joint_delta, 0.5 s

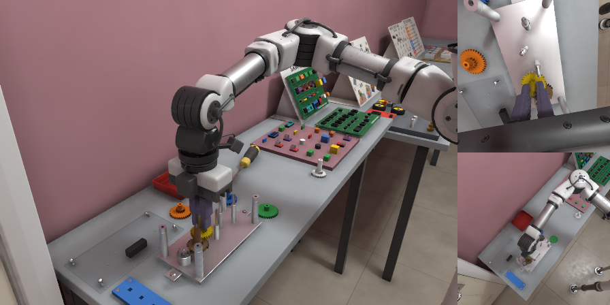R joints -8 103 -97 107 -79 80 4, 479 423 866, 0 -1 -100, -95 -33 0, 11. Torso joints 590. Base. Camera 12 692 1275, 73 -52 -44, -58 -82 1

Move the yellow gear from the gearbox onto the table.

R506529539492540531489490 B500500500
